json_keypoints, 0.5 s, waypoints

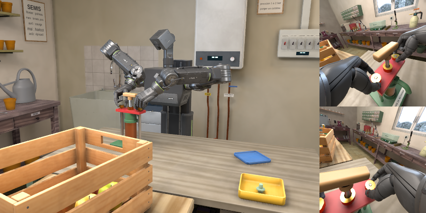R 560 -22 1039, 40 30 -86, 63 -78 2, 11, tips 12 22 104, 13 54 105, 6 37 53, -9 35 48, -18 34 43. L 573 90 1039, -23 -42 -88, -87 50 -1, 11, tips 14 -23 104, 13 -55 105, 6 -37 53, -8 -34 48, -18 -34 44. Base. Camera 1689 731 1302, -88 -43 -20, -44 90 1
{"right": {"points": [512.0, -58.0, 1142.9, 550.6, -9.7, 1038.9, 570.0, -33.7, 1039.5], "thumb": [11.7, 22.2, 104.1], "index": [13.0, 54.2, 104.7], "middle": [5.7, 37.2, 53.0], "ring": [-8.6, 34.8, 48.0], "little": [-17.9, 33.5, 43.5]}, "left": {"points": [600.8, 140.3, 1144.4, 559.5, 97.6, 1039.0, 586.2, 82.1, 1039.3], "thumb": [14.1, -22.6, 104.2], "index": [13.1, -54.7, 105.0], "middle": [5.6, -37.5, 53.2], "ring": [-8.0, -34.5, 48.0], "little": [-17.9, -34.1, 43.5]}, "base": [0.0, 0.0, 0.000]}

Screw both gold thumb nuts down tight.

{"right": {"points": [499.0, -21.1, 1143.3, 558.2, -9.0, 1039.1, 559.7, -28.9, 1039.5], "thumb": [15.3, 33.6, 101.4], "index": [14.6, 43.5, 101.4], "middle": [5.7, 36.8, 53.2], "ring": [-8.8, 35.4, 47.2], "little": [-17.9, 34.6, 42.4]}, "left": {"points": [624.9, 115.5, 1143.3, 567.4, 97.1, 1039.1, 575.9, 79.0, 1039.6], "thumb": [12.7, -32.1, 101.5], "index": [15.1, -41.1, 100.9], "middle": [5.6, -38.0, 52.9], "ring": [-8.9, -35.9, 46.7], "little": [-18.1, -35.4, 43.1]}, "base": [0.0, 0.1, 0.000]}
